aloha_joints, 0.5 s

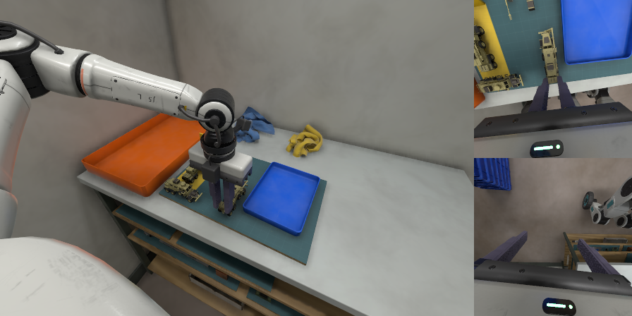R joints 118 15 69 99 -119 -98 -121, 171 -603 244, 0 0 -100, 0 100 0, 128. L joints 120 55 -125 119 -80 74 62, 393 254 55, 0 0 -100, 9 -100 0, 22. Torso joints 286. Base. Head 33 39. Camera 142 47 467, 65 43 -63, 55 -84 0
[2.090, 0.960, -2.181, 2.077, -1.394, 1.288, 1.089, 0.17, 2.052, 0.263, 1.204, 1.726, -2.069, -1.704, -2.111, 1.00, 0.286, 0.000, 0.000, 0.000, 0.577, 0.675]

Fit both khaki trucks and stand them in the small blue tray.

[2.059, 0.956, -2.190, 2.070, -1.421, 1.259, 1.096, 0.00, 2.051, 0.263, 1.205, 1.726, -2.069, -1.704, -2.110, 1.00, 0.286, 0.000, 0.000, 0.000, 0.577, 0.675]
